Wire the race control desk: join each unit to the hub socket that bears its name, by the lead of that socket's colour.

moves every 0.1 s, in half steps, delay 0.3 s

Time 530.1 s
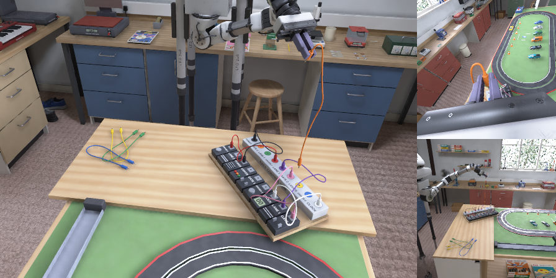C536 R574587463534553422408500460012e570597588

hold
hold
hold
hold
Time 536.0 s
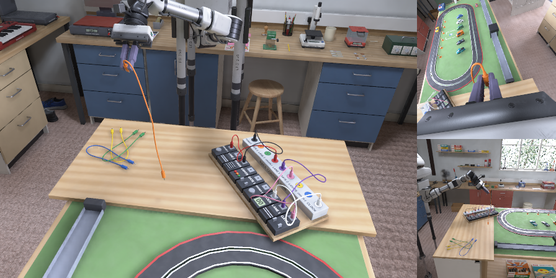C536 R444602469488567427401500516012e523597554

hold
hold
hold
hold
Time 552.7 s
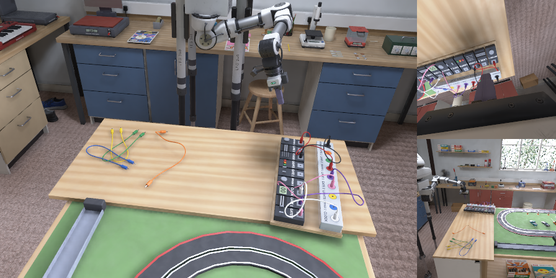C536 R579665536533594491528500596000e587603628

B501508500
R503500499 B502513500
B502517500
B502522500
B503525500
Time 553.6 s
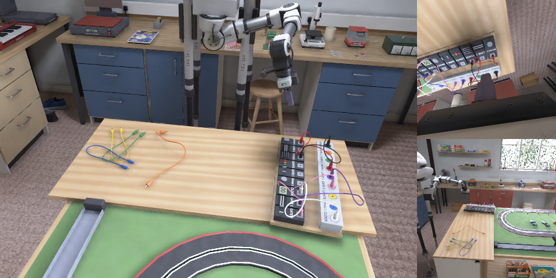C536 R591665533533594491528500596000e599603625

B504541501
B505543500
B505545500
B505546500
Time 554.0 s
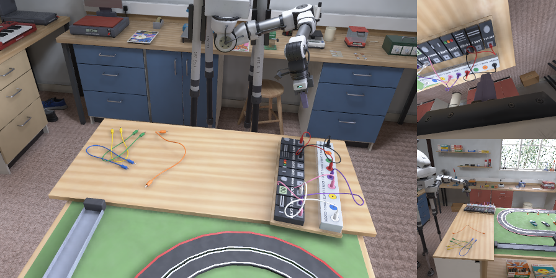C536 R606665529533594491528500596000e614603621

B505547500
B506548500
B506548500
B505548501
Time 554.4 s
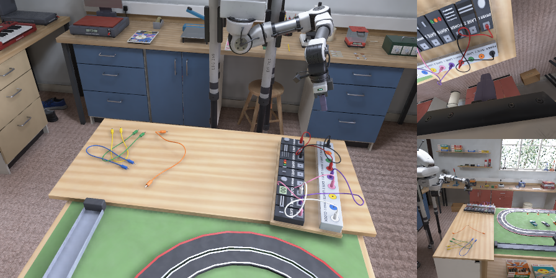C536 R624665524533594491528500596000e632603616

B505546501
B505545500
B505543500
B505542500
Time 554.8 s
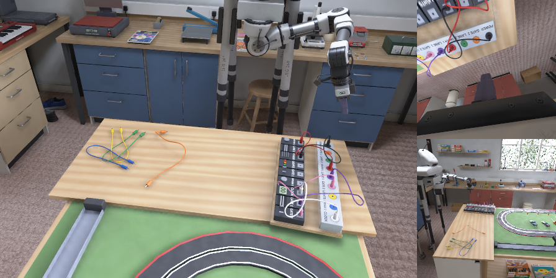C536 R643665519533594491527500596000e650603611

B505539501
B504536500
B503533500
B503529500
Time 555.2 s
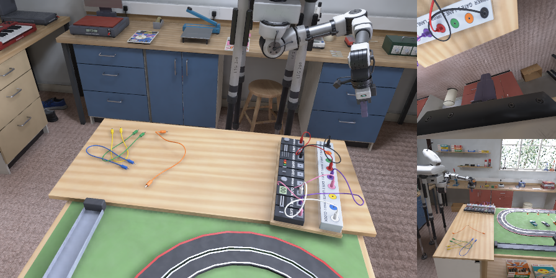C536 R660665515533594491527500596000e667603606

B503525500
B503521500
B502518500
B501514500
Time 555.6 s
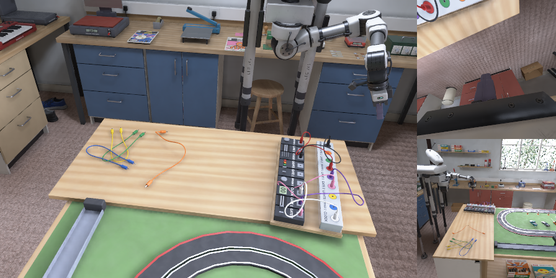C536 R672665511533594491527500596000e679603603

B501509500
hold
hold
hold
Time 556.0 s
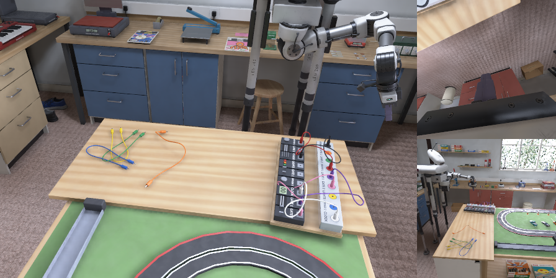C536 R677665510533594491527500596000e684603602

hold
hold
hold
hold
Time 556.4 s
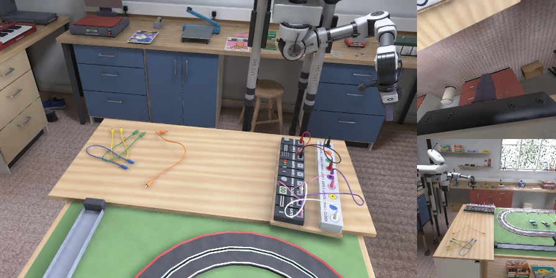C536 R677665510533594491527500596000e684603602

R490500486499484502500
R479498470497464505500
R464498447492438509500
R457496433490420513500
R450496424489410514500
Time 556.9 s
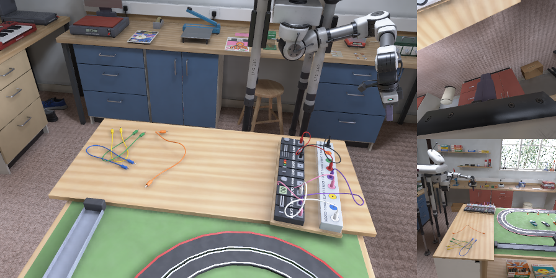C536 R676665508533594493521501598000e684603597

R449496423488408516500
R450496424487408518500
R452494425486408519500
R454496427485408521500
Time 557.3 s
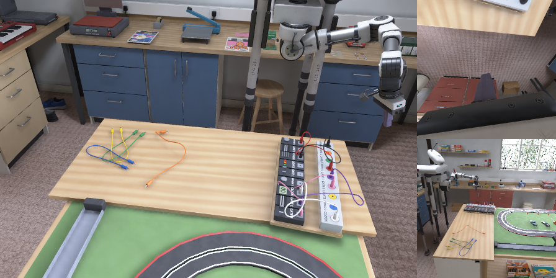C536 R667665495525597503466506594000e679604578

R454496427483408520500
R456496428483408520500
R456498428485408521500
R456502428485408521500
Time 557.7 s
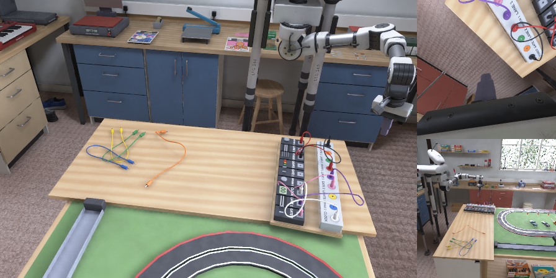C536 R658664480508600505416504554000e674607564

R456506428485410521500
R454510427486410522500
R452514425488408523500
R453524421490408524500
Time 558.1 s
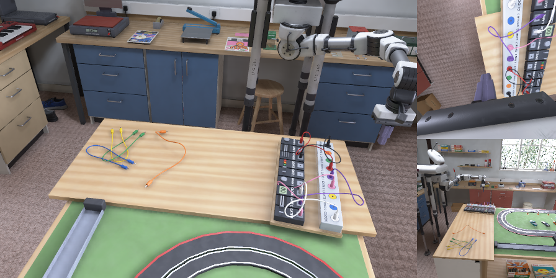C536 R648663465493600495400493493000e670610557

R450536417492410524500
R451558413497418524500
R452580411501430524500
R459600418502446523500
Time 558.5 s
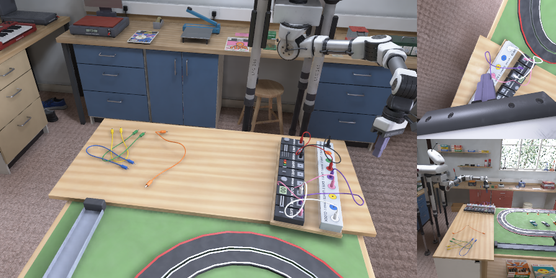C536 R639667450485597480426476437000e665614549

R465612431503460518500
R474622451502472513500
R481628467502482508500
R486624484
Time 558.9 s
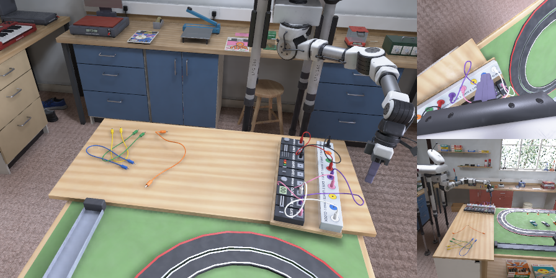C536 R630683433479594474466468412000e654626537

R489612495
R488582504498500499500
R483550504
R480522506
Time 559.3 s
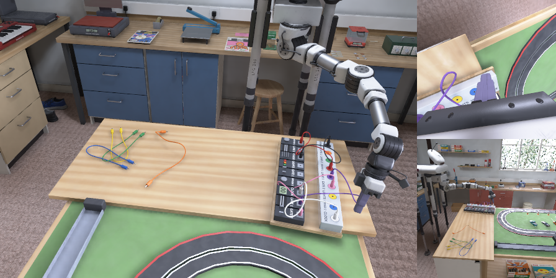C536 R626708427477594473477468408000e647640532

R475508506
R466500505500504500500
R458498502502508501500
R454500502503510502500
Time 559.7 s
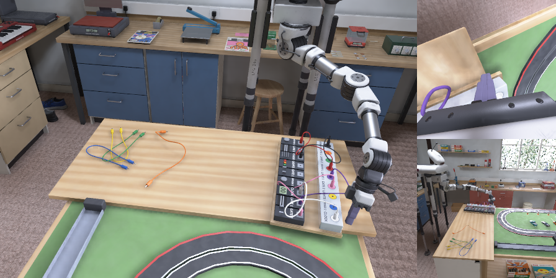C536 R622717428477593473477468408000e647643532

R441502504505512503500
R432502507506514506500
R426502508506514506500
R425502510505516508500
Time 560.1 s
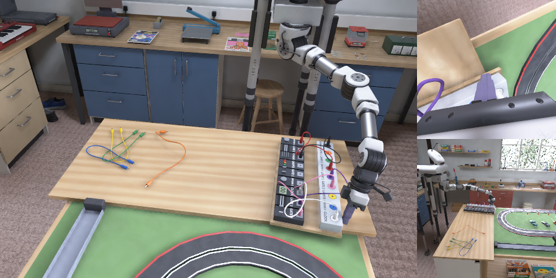C536 R619717428478594474474469409000e645642531

R425502510506516506500
R424502512506516509500
R424502512506516509500
R425502515506516509500
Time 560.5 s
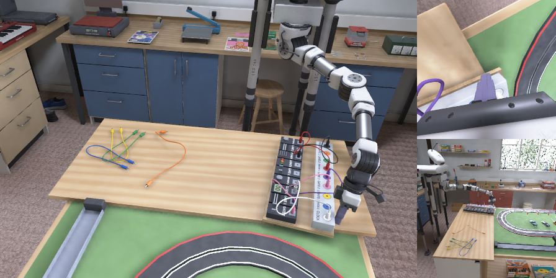C536 R612717429477595477468471410000e641642529

R426500517508516510500
R425502519508516510500
R426502517508516510500
R426502517508516510500
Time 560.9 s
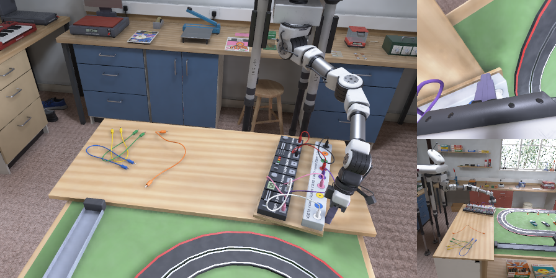C536 R604717429476595481462473412000e637642527

R426502520508516510500
R428502521507514507500
R428502521507516507500
R430502522507516507500
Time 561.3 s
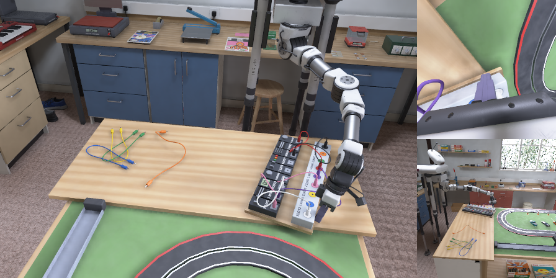C536 R596717431473595486456475414000e633643525

R430502525507516507500
R430502525507514507500
R429502527507514507500
R431502528507514507500
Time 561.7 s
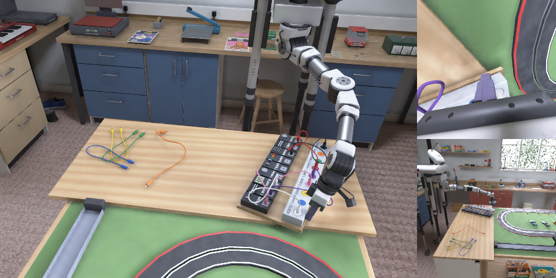C536 R589717433473596490450477417000e629643524

R430502529508516505500
R433502529508516505500
R434502530509514508500
R446502526509512508500
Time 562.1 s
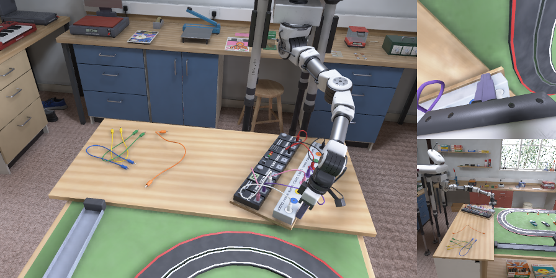C536 R581717435472596494444479420000e626643523

R458502521
hold
hold
hold
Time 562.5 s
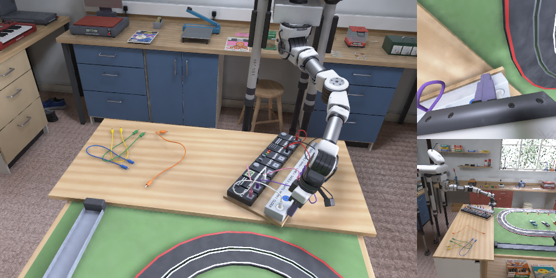C536 R575717437473596498439481423000e623643522

hold
hold
hold
R467500515502506504500
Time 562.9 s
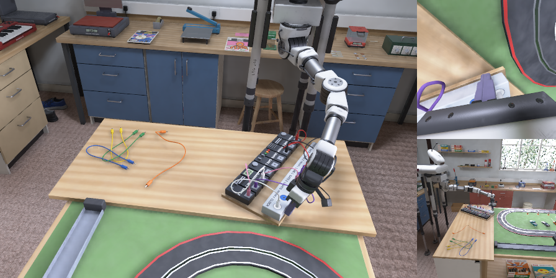C536 R574718438472596499439481423000e622643522

R453500523505510503500
R439500530505514503500
R431500535507516504500
R429500538507516504500
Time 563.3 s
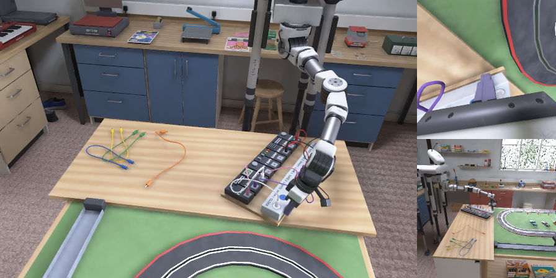C536 R573718439472596500438482424000e622643521

R429502538508516505500
R430502541510516506500
R431502542510516506500
R433502543508516505500
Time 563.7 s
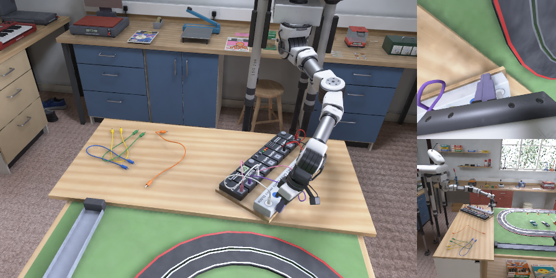C536 R565717442474597502432484429000e619642521

R432502545508516505500
R434502546508516505500
R437502545508516505500
R438502546508514505500
